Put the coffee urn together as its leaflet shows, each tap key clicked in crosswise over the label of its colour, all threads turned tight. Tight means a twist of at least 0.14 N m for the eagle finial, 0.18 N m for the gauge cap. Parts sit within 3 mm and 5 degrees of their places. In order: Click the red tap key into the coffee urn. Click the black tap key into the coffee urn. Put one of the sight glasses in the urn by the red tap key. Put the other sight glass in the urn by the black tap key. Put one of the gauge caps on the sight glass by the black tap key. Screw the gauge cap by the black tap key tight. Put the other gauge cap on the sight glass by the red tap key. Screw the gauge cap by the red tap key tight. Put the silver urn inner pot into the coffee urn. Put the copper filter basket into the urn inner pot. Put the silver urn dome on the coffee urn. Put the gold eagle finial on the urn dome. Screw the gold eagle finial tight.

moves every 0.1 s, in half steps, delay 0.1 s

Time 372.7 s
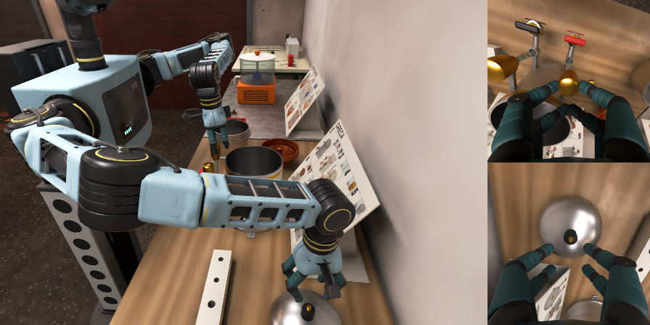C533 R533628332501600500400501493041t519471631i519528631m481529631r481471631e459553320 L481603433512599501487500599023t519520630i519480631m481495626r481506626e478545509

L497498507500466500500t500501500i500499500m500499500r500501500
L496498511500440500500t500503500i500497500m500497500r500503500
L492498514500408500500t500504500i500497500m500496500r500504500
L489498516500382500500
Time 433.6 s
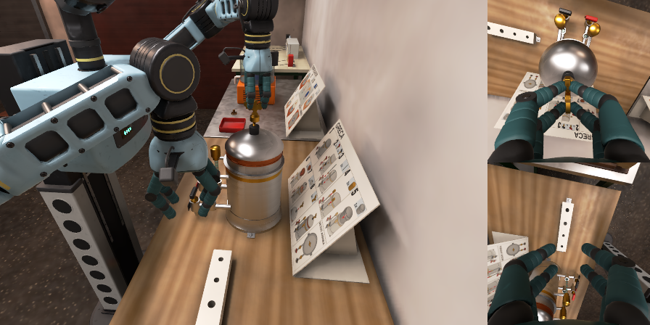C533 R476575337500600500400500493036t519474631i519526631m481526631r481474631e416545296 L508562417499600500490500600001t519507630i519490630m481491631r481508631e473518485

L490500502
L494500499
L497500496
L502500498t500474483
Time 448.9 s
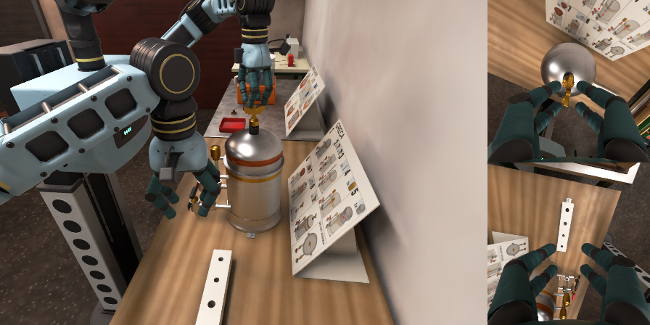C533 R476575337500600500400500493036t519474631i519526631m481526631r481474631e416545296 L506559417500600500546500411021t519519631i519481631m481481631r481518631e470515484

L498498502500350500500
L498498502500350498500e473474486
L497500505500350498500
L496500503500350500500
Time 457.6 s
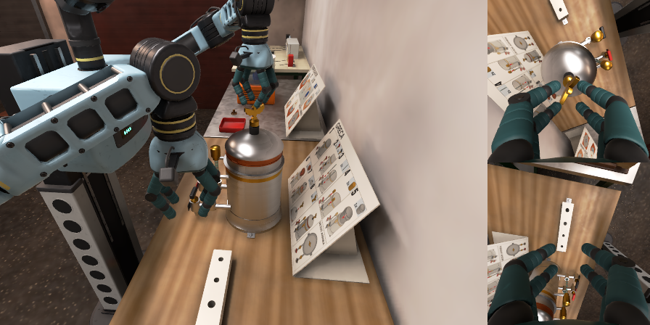C533 R476575337500600500400500493036t519474631i519526631m481526631r481474631e416545296 L506559417500600500411500546022t519519631i519481631m481481631r481519631e477526485

L498498502500352500500
L498498502500352498500e486476500
L498498502500352498500
L496498503500352498500
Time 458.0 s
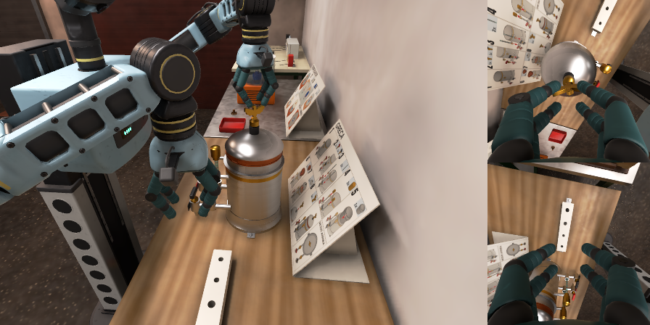C533 R476575337500600500400500493036t519474631i519526631m481526631r481474631e416545296 L506559417500600501408500462022t519519631i519481631m481481631r481519631e475522485

L496500503500352500500
L496500503500352500500e481474497
L498500502500350500500
L498498502500354498500
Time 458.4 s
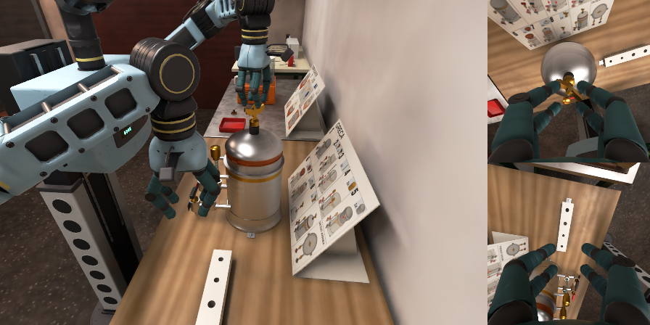C533 R476575337500600500400500493036t519474631i519526631m481526631r481474631e416545296 L506559417500600501470500405022t519519631i519481631m481481631r481519631e472518484

L496498503500366498500
L496504503500386498500
L498524502500424500500
L498538502500460500500e500500502
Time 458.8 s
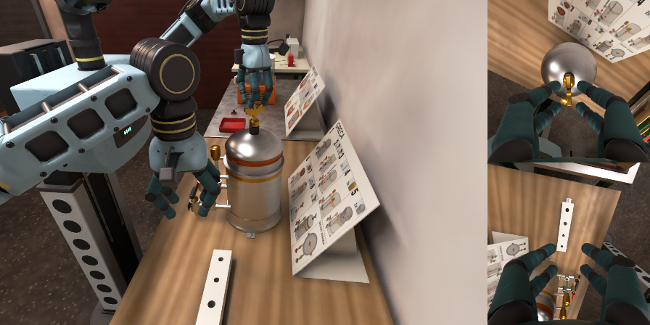C533 R476575337500600500400500493036t519474631i519526631m481526631r481474631e416545296 L506559417500600500547500412022t519519631i519481631m481481631r481519631e469514484

L498534502
L499518504500496500500
L496504503
hold
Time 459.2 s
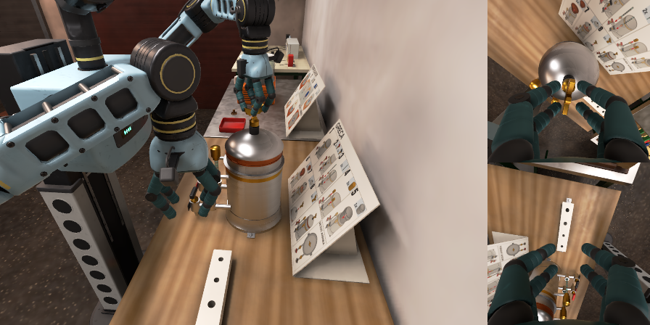C533 R476575337500600500400500493036t519474631i519526631m481526631r481474631e416545296 L506565417500600501562501422022t519519631i519481631m481481631r481519631e469514484

hold
Lt500499500i500501500m500501500r500499500
Lt500495500i500505500m500504500r500495500
hold
Lt500495500i500505500m500504500r500495500
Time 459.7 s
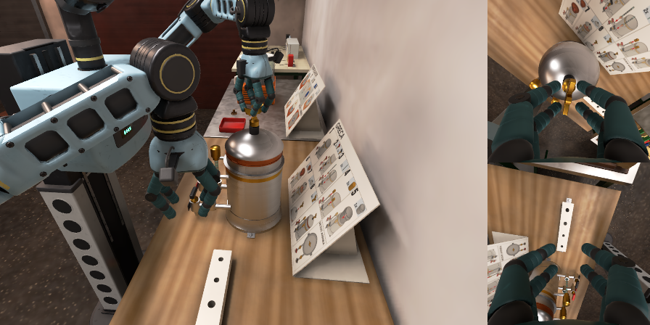C533 R476575337500600500400500493036t519474631i519526631m481526631r481474631e416545296 L506565417500600501562501422020t519518631i519482631m481482631r481518631e469514484

Lt500495500i500505500m500504500r500495500
Lt499500500i500505500m500505500r500495500
L498500502500502500500t500501500i500505500m500499500r500495500
L498500502498506500500i500505500r500495500
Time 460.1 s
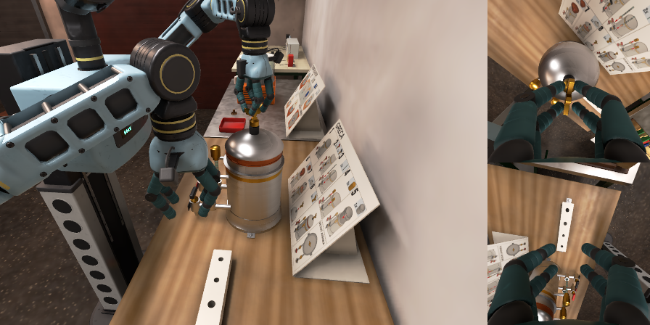C533 R476575337500600500400500493036t519474631i519526631m481526631r481474631e416545296 L506565417500600501562501422009t519514632i519488631m481486631r481512631e469514484

L498500502498514500500i500505500m500498500r500495500
L498500502500534498500i500505500r500495500
L497500505500560498500t500492497i500509495m500511496r500491495
L496500503500590500500t500480490i500526483m500528485r500474483
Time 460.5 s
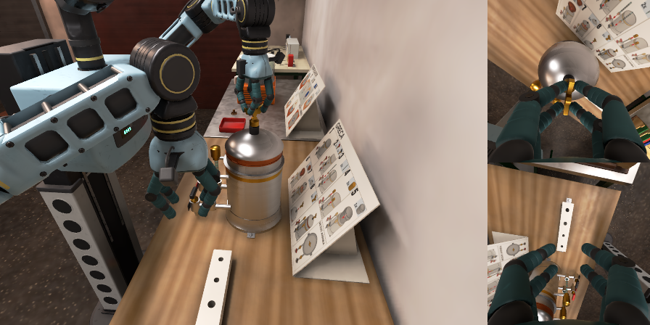C533 R476575337500600500400500493036t519474631i519526631m481526631r481474631e416545296 L506565417500600500556500417007t519515632i519492631m481484631r481507632e470515485

L497502505500616500500t500471482i500538468m500541471r500462468
L499500504500630500500t500471481i500540464m500541468r500460464e515524504
L499500504500636500500t500472482m500540469
L498500502500638500500t500473483
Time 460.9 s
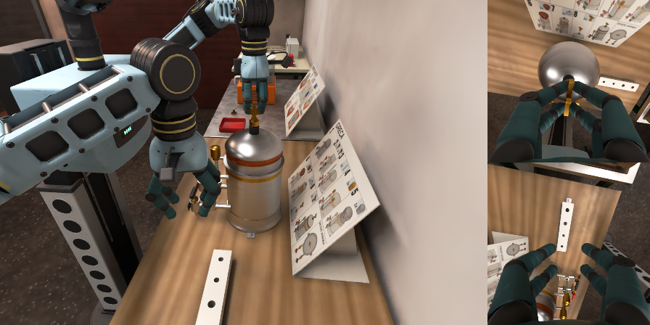C533 R476575337500600500400500493036t519474631i519526631m481526631r481474631e416545296 L506565417500600500499500400001t519511629i519494630m481488630r481506630e472518486

L498500502500640500500
L498502502500640500500e515524504
L499502504500638500500
L498502502500638500500
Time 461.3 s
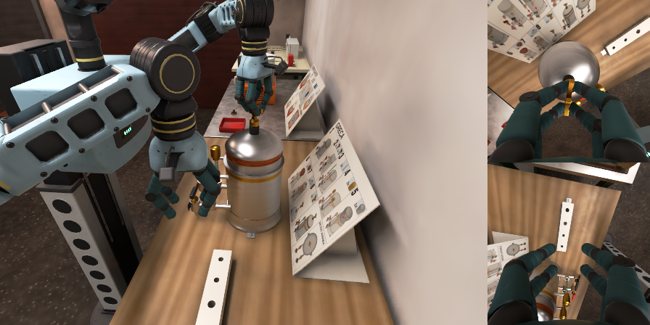C533 R476575337500600500400500493036t519474631i519526631m481526631r481474631e416545296 L506565417500600500426500433001t519511629i519494630m481488630r481506630e475522486

L498502502500638502500
L498502502500640500500e512522500
L498502502500640500500i500539466
L498502502500640500500
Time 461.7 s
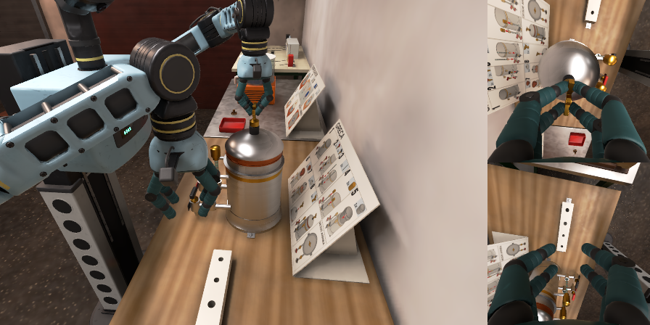C533 R476575337500600500400500493036t519474631i519526631m481526631r481474631e416545296 L506565417500600501400500507001t519511629i519494630m481489630r481506630e477526486

L498502502500636502500
L498502502500618502500
L498502502500594502500i500540465r500460464e504510497
L498502502500560500500
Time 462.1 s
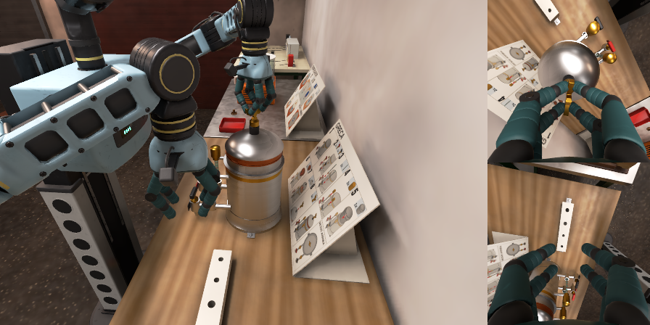C533 R476575337500600500400500493036t519474631i519526631m481526631r481474631e416545296 L506565417500600500435500576001t519511629i519494630m481488630r481506630e479530486

hold
hold
hold
hold
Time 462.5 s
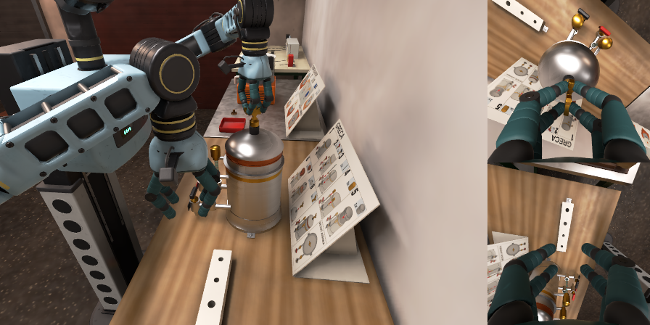C533 R476575337500600500400500493036t519474631i519526631m481526631r481474631e416545296 L506565417500600500457500590001t519511629i519494630m481488630r481506630e479530486

L498500502500500500500
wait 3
Lt500477487i500535472m500536475r500464471
Lt500490496i500517491m500517492r500483491
Lt500501500i500499500m500499500r500501500
Lt500503500i500497500m500497500r500503500
Lt500504500i500496500m500496500r500504500
Lt500506500i500490500m500494500r500511500
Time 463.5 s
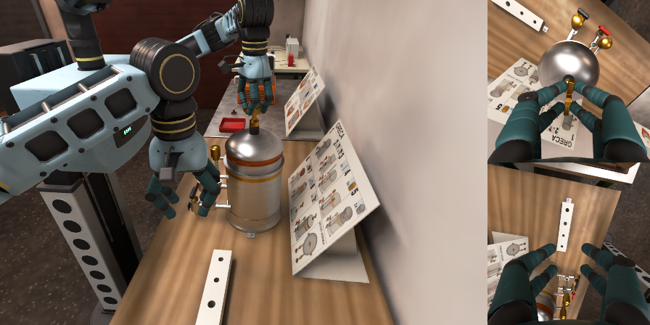C533 R476575337500600500400500493036t519474631i519526631m481526631r481474631e416545296 L506565417500600500457500590007t519514630i519491631m481486630r481509631e479530486

Lt500507501i500489500m500494500r500511500
Lt500503501i500492500m500497501r500508500
L496496503
L496480503500494500500
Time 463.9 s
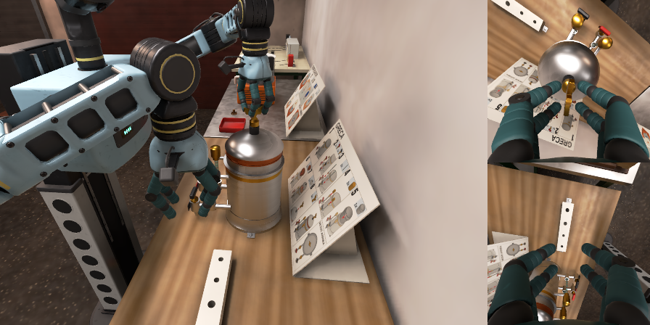C533 R476575337500600500400500493036t519474631i519526631m481526631r481474631e416545296 L506565417500600500457500590022t519520631i519481631m481480631r481519631e479530486

L496460503500486500500
L498458502500462500500
L496472503500432500500
L498488502500400500500
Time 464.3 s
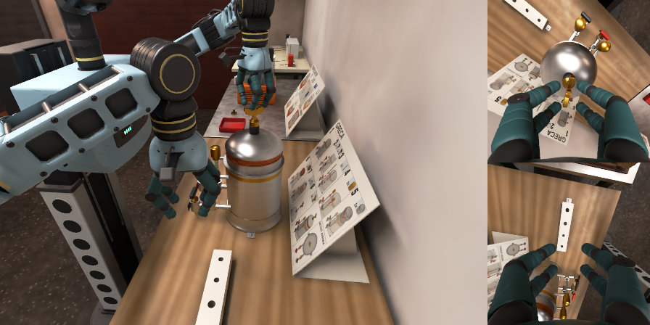C533 R476575337500600500400500493036t519474631i519526631m481526631r481474631e416545296 L506560417500600500446500584022t519519631i519481631m481481631r481519631e478528485

L498496502500376500500
L498498502500364500500e488478500
L498500502500360498500
L496500503500360498500
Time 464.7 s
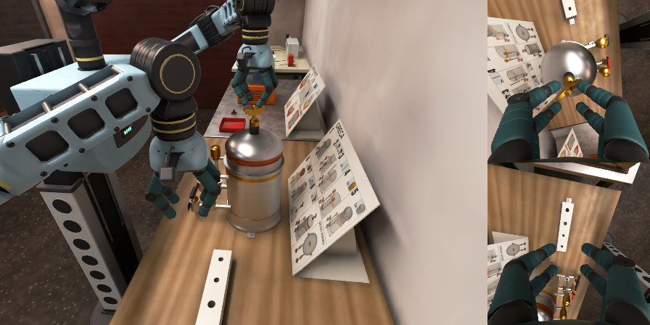C533 R476575337500600500400500493036t519474631i519526631m481526631r481474631e416545296 L506559417500600501404499529022t519519631i519481631m481481631r481519631e477525485

L496500503500358498500
L496498503498358500500
L498498502498358500500e486476498
L498498502500358500500
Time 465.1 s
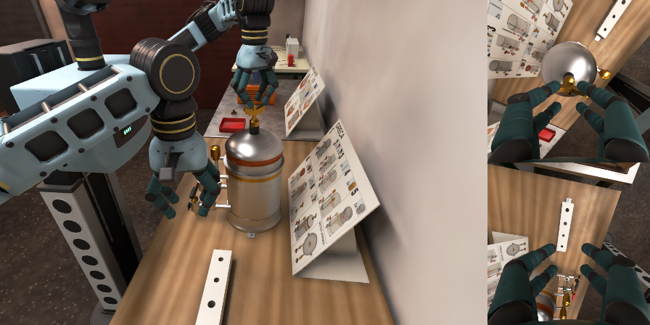C533 R476575337500600500400500493036t519474631i519526631m481526631r481474631e416545296 L506559417500600500414500448022t519519631i519481631m481481631r481519631e475522485

L498498502500358500500
L496498503500360500500
L498498502500360498500e481476495
L496500503500360498500
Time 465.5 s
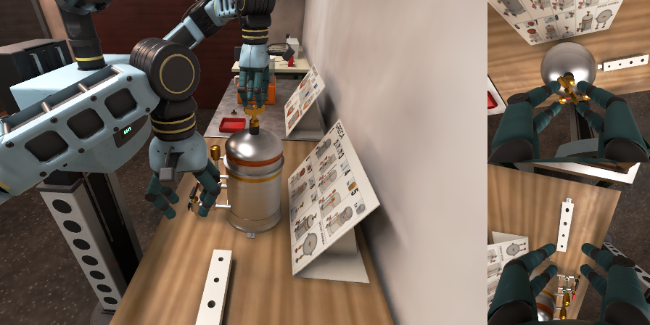C533 R476575337500600500400500493036t519474631i519526631m481526631r481474631e416545296 L506559417499600500480500402022t519519631i519481631m481481631r481519631e472517485

L496500503500358498500
L496498503500358500500
L498498502500358500500e480474487
L498498502500358500500
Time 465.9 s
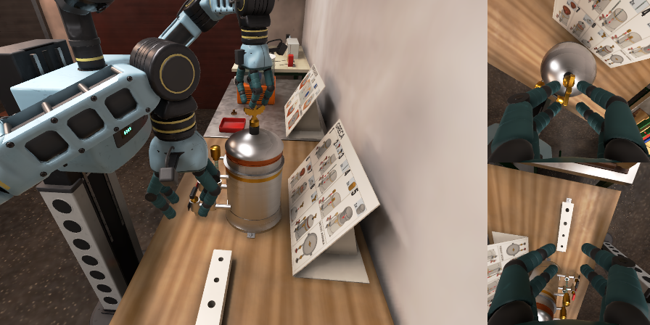C533 R476575337500600500400500493036t519474631i519526631m481526631r481474631e416545296 L506559417500600500559500419022t519519631i519481631m481481631r481519631e469513484

L498498502500358500500
L496498503500360500500
L498500502500360500500e473474482
L499500504500360500500
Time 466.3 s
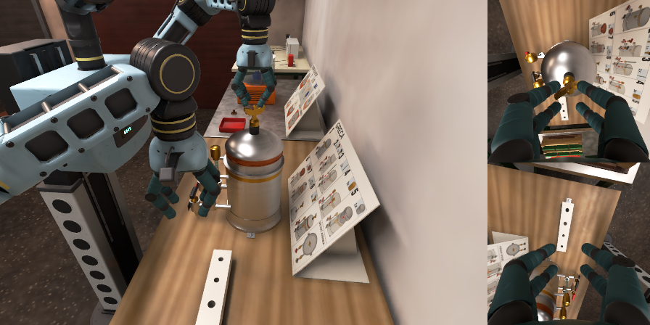C533 R476575337500600500400500493036t519474631i519526631m481526631r481474631e416545296 L506559417500600500599500489022t519519631i519480631m481481631r481519631e465509482

L498498502500358498500
L496498503500358500500
L496498503500358500500e485488486
L498498502500358500500e497498494
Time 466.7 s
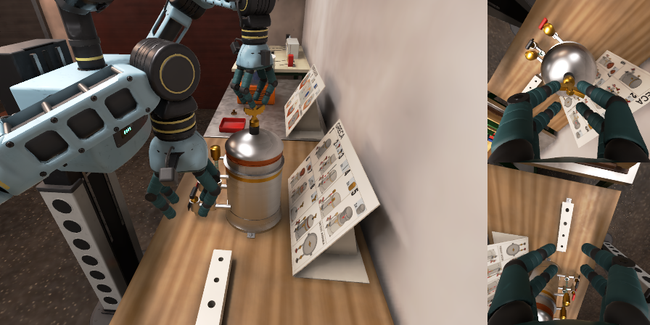C533 R476575337500600500400500493036t519474631i519526631m481526631r481474631e416545296 L506559417500600500575500566022t519519631i519480631m481481631r481519631e460504479

L498500502500360500500
L498500502500372500500
L498502502500386498500
L496516503500420498500
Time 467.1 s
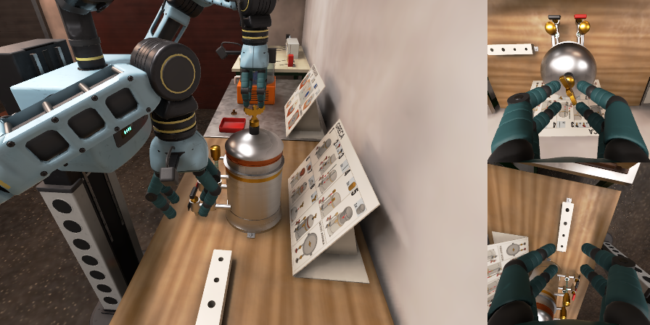C533 R476575337500600500400500493036t519474631i519526631m481526631r481474631e416545296 L506559417500600500505500600022t519519631i519480631m481481631r481519631e458503477

L496534503500456500500
L499536504
L499524504498496500500
hold
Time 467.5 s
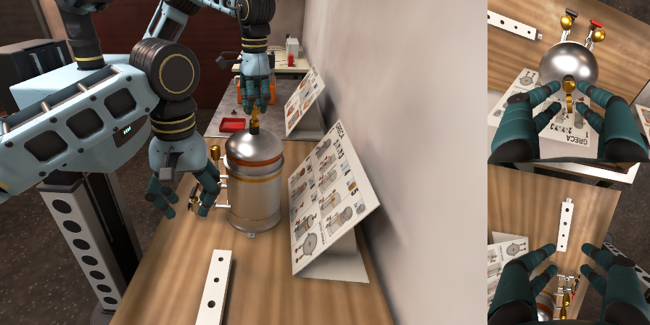C533 R476575337500600500400500493036t519474631i519526631m481526631r481474631e416545296 L506564417500600501478499597022t519519631i519480631m481481631r481519631e457502476

L496500503
hold
hold
hold
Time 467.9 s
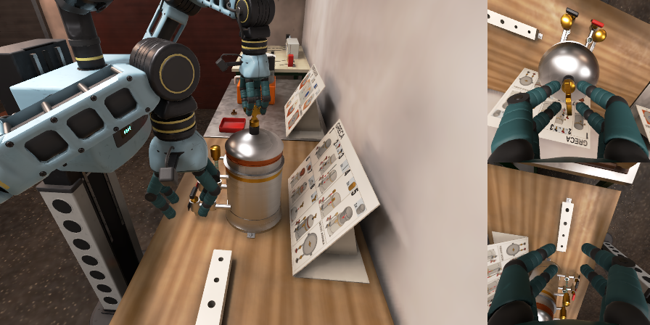C533 R476575337500600500400500493036t519474631i519526631m481526631r481474631e416545296 L506565417500600500477500597022t519519631i519480631m481481631r481519631e457502476

Lt500497500i500502500m500504500r500497500
Lt500496500i500504500m500505500r500496500
Lt500496500m500505500
Lt500496500i500504500m500505500r500496500
Lt500496500i500504500m500505500r500496500
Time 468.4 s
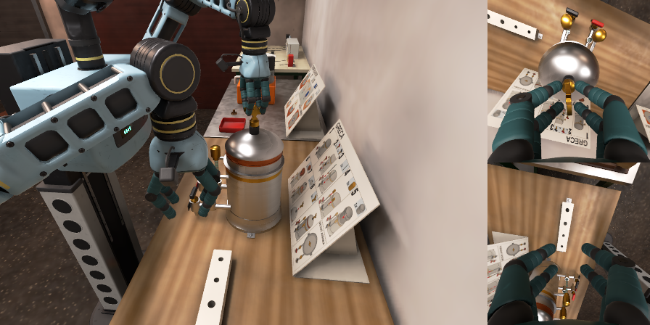C533 R476575337500600500400500493036t519474631i519526631m481526631r481474631e416545296 L506565417500600500478500597015t519515631i519484631m481485631r481516631e457502476

L498500502500502500500t500496500m500505500r500496500
L498500502500506500500t500496500i500504500m500505500r500496500
L498500502500516500500t500496500m500505500r500496500
L498500502500536500500t500496500i500499500m500503500r500501500
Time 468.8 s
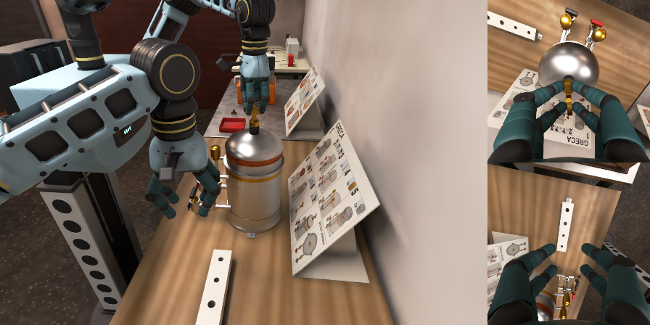C533 R476575337500600500400500493036t519474631i519526631m481526631r481474631e416545296 L506565417500600500479500598007t519510631i519487631m481490631r481512631e457502476

L498500502500560500500t500495500m500500499
L498502502500592500500t500495497i500510496m500511495r500489495
L499502504500618500500t500485491i500530484m500528483r500469483
L498502502500636500500t500476483i500543469m500539469r500457468
